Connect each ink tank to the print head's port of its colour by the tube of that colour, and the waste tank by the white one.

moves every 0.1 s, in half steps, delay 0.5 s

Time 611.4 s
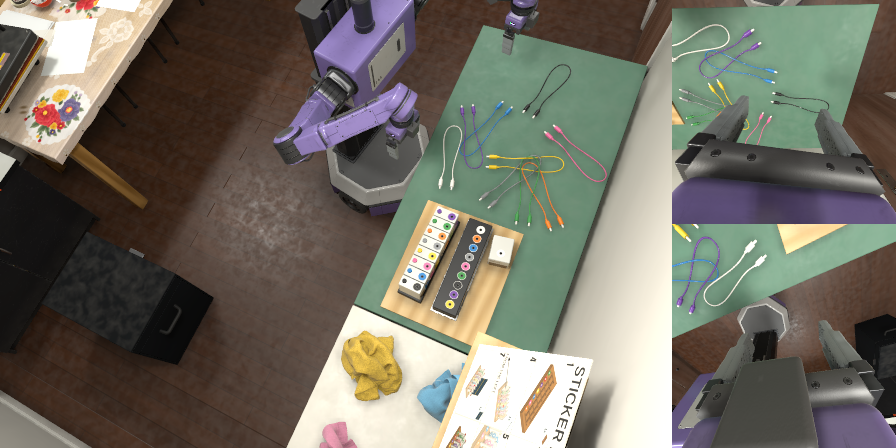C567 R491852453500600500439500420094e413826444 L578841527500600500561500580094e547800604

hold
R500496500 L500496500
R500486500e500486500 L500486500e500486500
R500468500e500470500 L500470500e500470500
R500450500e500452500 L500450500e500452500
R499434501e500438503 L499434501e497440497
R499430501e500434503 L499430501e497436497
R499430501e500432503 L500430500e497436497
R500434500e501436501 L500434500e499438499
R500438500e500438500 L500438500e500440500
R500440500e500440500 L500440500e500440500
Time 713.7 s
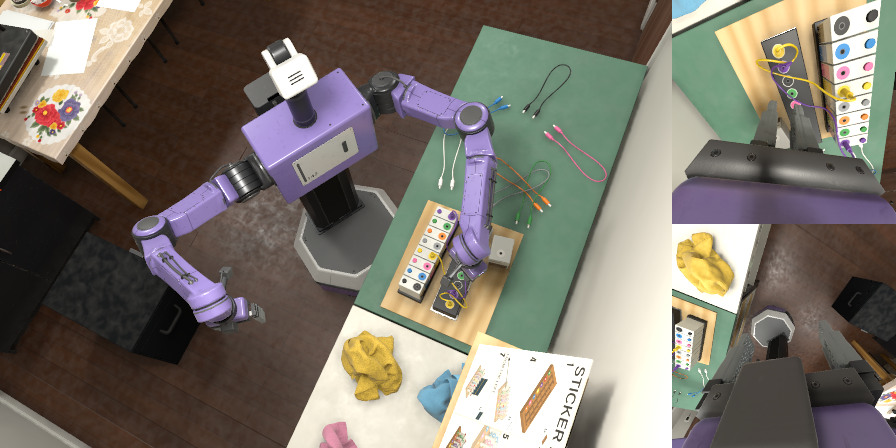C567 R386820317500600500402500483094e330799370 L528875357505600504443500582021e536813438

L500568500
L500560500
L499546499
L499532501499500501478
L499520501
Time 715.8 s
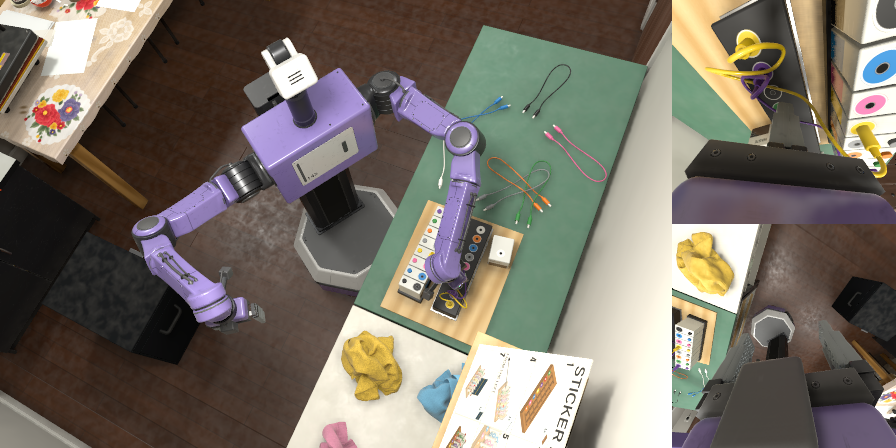C567 R386820317500600500402500483094e330799370 L523896363521597514442501582000e533819433

L500498500
L501486499
L501470499
L500448500
L500436503
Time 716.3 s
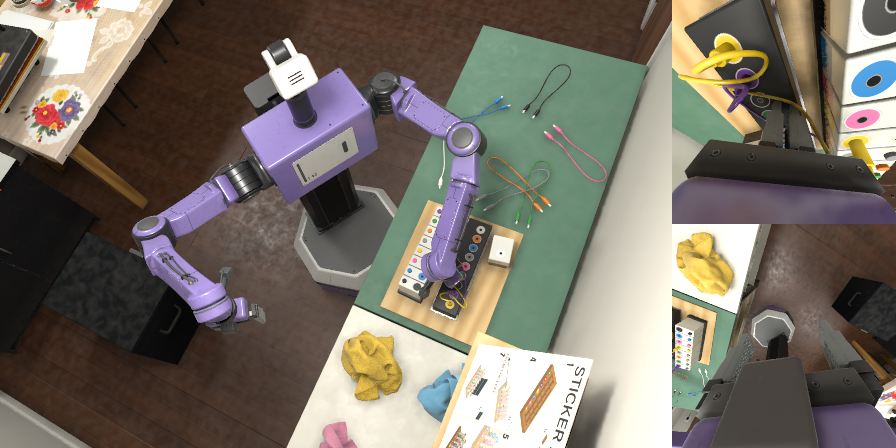C567 R386820317500600500402500483094e330799370 L521900364521597515442500582010e533821433

L500446503
hold
L500484500
hold
hold
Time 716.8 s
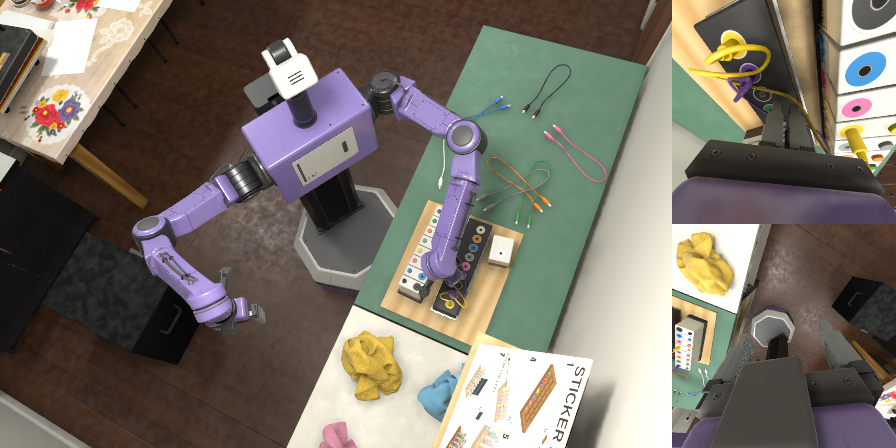C567 R386820317500600500402500483094e330799370 L522894364521597514443500582010e534818433

hold
L510480520501494501515e515494519
L524460543506486503500e525480536
L537444572508466506500e539476554
L544442592514448509500
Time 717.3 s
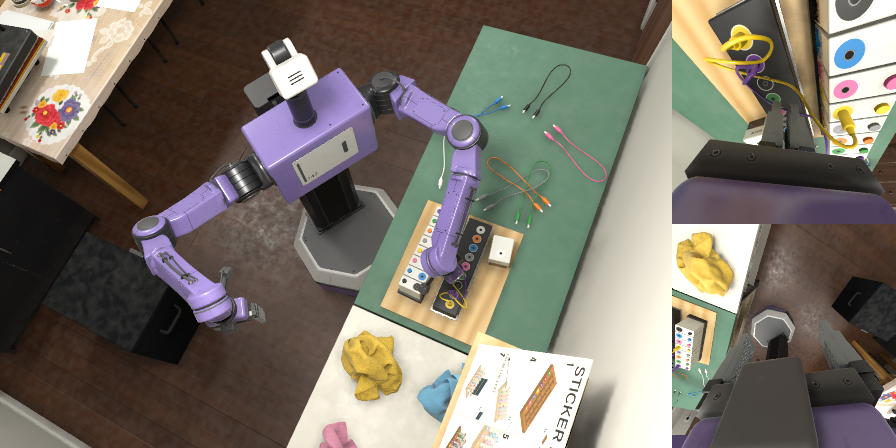C567 R386820317500600500402500483094e330799370 L522890364521597514442500582010e534815434

L547454604518434513500
L548464605519426515500
L548476605519424518500
L548484605516422518500
L547490607515422519500
L547494607512422519500
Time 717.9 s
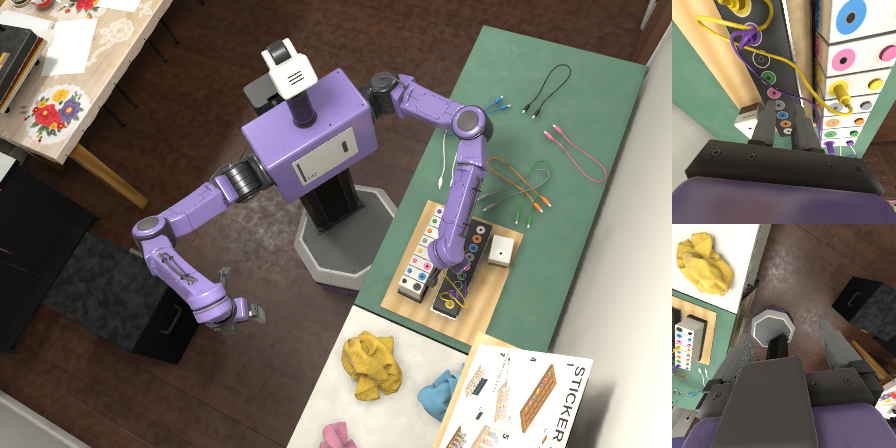C567 R386820317500600500402500483094e330799370 L526883374515596521430495571025e540812443

L548498605510422520500
L548500602508420520500
L550502601506420519500
L550504601505420517500
L552506601504422516500
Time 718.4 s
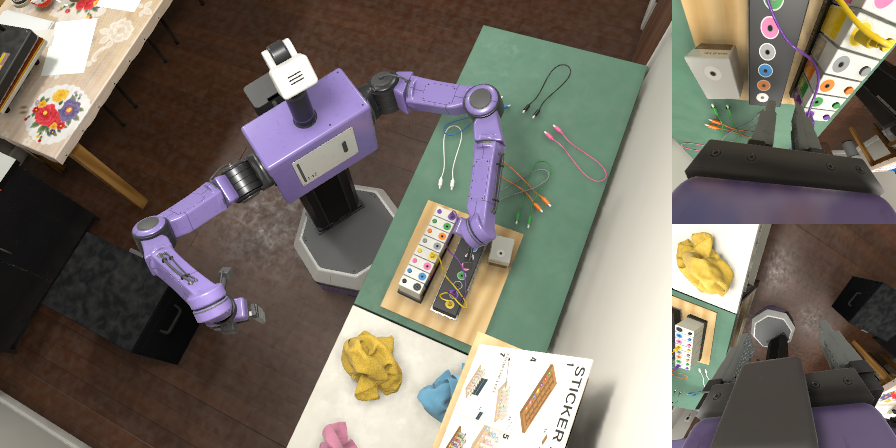C567 R386820317500600500402500483094e330799370 L535879393491594533406481529025e548813460

L554506600502422514500
L555506601502420511500
L558506601502420509500
L559508603503420506500
L562508603503420506500
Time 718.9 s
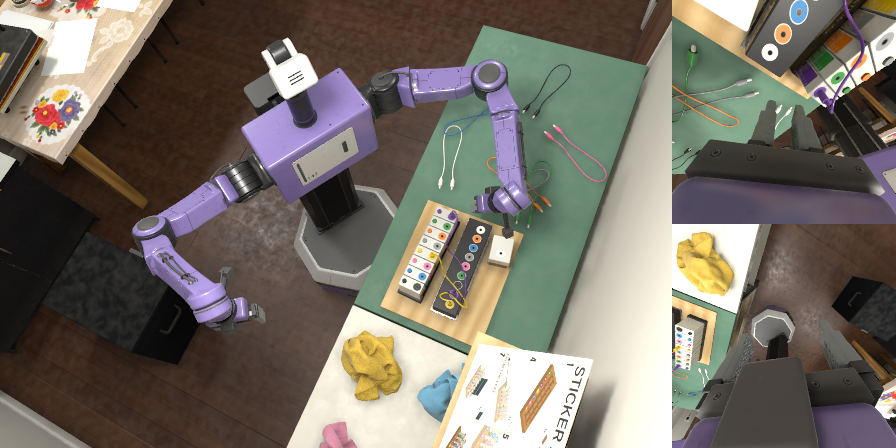C567 R386820317500600500402500483094e330799370 L544879412464590525407469480025e553819484

L564508605503420503500
L566508607506420503500
L568510609507420502500
L570510612508420500500
L572512613511420500500e440528577
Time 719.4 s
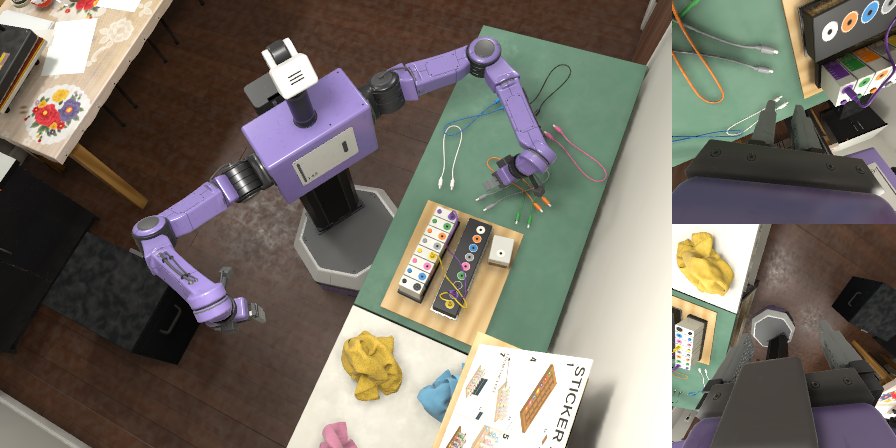C567 R386820317500600500402500483094e330799370 L556880433451587501435464433025e549827509

L573512615514422501500
L572518616518422502500
L573522618520422504500
L573530618521422505500
L573538618522424507500
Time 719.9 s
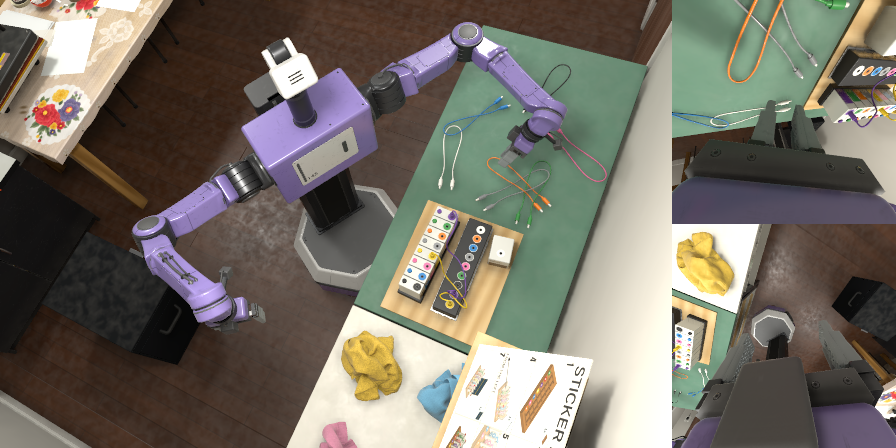C567 R386820317500600500402500483094e330799370 L568881451454587480473465410025e538835527

L573544618522424509500
L570552618524424511500
L567558615522424515500
L565564614522426518500
L561566607519438518500
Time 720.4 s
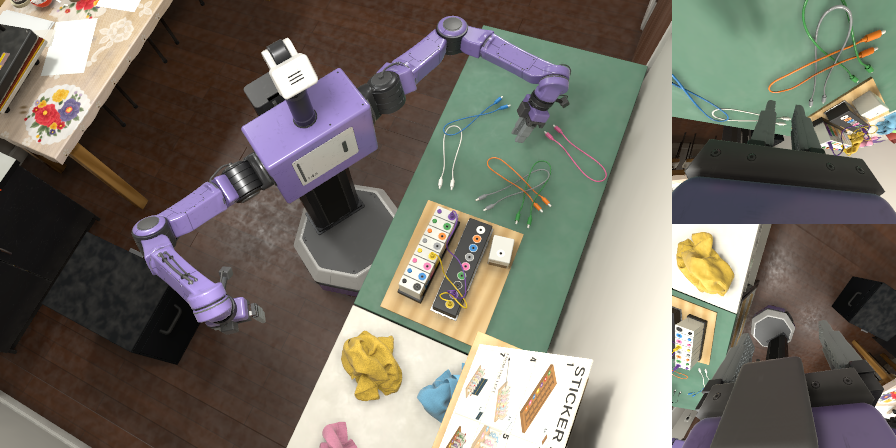C567 R386820317500600500402500483094e330799370 L581885472465589470521476405025e530838536

L557564597514450515500
L545554578509468510500
L534540558
L523526536
L513514523
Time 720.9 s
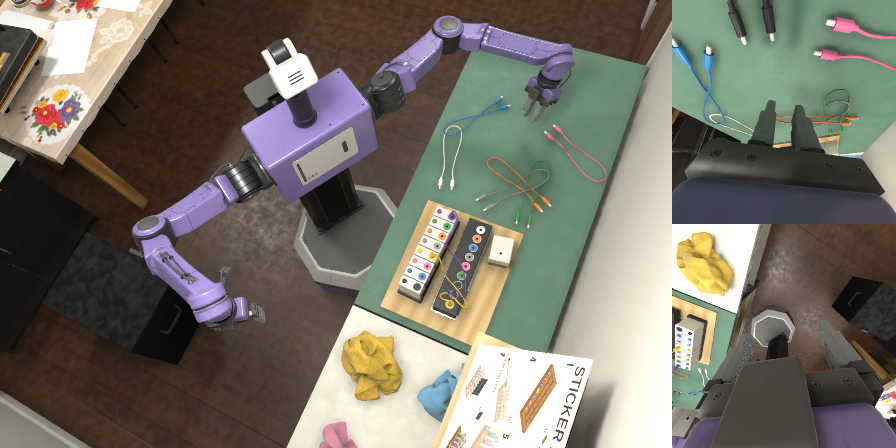C567 R386820317500600500402500483094e330799370 L595896496473590467568494427025e529839536

L508508512
hold
hold
hold
hold
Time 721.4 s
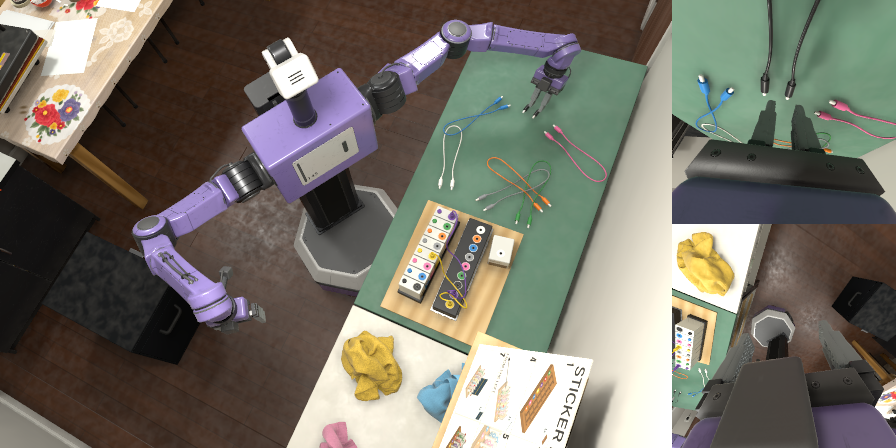C567 R386820317500600500402500483094e330799370 L602904507473590467578500437025e534839531

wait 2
L503516497
L504532496
L507542493
L507544493500502500500
L506536495
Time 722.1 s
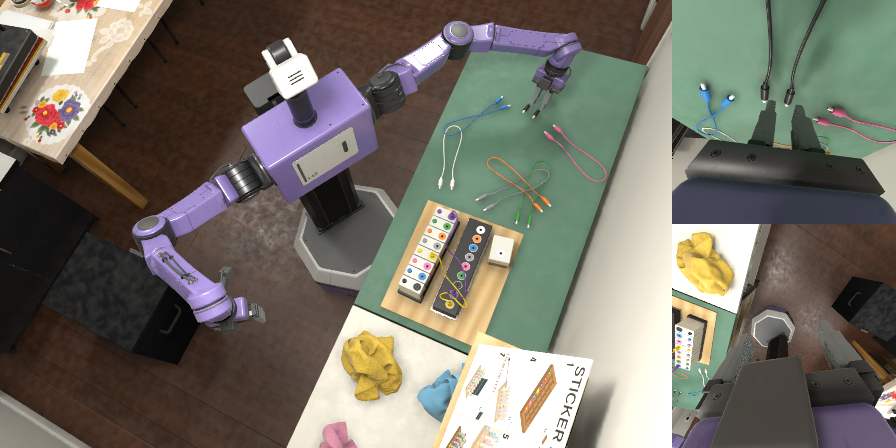C567 R386820317500600500402500483094e330799370 L602905508473590467578500437025e535839530

L504526496
hold
hold
hold
hold
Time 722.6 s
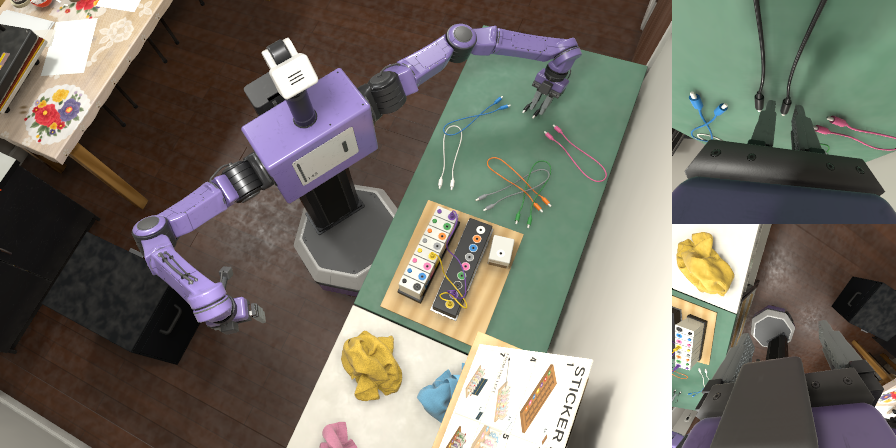C567 R386820317500600500402500483094e330799370 L603912507473590467577500437025e537839527

hold
L501502501500500500475
hold
hold
L500502500
hold
